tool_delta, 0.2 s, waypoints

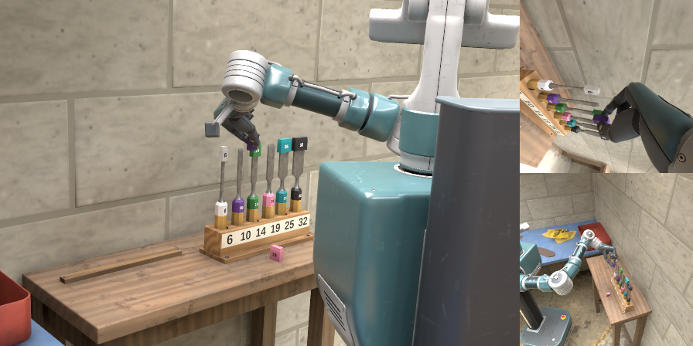R -7 253 1325, 49 68 55, -72 -5 70, 1, tips 15 34 124, 16 56 126, 7 44 65, -10 41 58, -22 40 53. Base. Camera 502, 1 24 97, 100 -5 0

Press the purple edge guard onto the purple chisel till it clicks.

R490526494513502507499t501508498i501492498m500500500r500500500l500500500 B500500500
